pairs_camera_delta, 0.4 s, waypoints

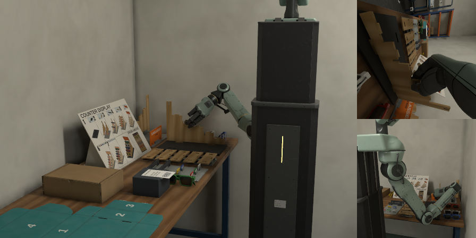R 60 25 2418, -73 62 29, -24 16 -96, 0, tips 19 47 148, 30 67 150, 7 66 149, -14 52 67. Base. Camera 656, -1 -98 -21

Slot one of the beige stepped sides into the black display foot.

position x=+0 y=+11 z=+2 grip=-1 thumb thumb_x=+3 thumb_y=+24 thumb_z=-10 index index_x=-2 index_y=-12 index_z=-5 middle middle_x=-1 middle_y=-13 middle_z=-7 ring ring_x=+0 ring_y=+0 ring_z=+0
